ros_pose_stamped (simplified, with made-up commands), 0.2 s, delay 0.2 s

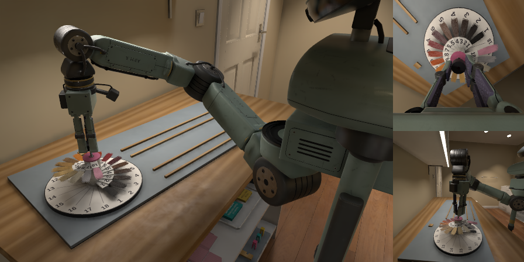R 689 151 147, 0 -1 -100, -67 74 -1, 28. Base. Camera 120 564 518, 46 -76 -45, -85 -53 3
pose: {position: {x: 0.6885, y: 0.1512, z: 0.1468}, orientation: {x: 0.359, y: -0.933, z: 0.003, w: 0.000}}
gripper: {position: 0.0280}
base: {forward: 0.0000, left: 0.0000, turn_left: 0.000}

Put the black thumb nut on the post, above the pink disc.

pose: {position: {x: 0.6875, y: 0.1504, z: 0.1442}, orientation: {x: 0.362, y: -0.932, z: 0.003, w: -0.001}}
gripper: {position: 0.0000}
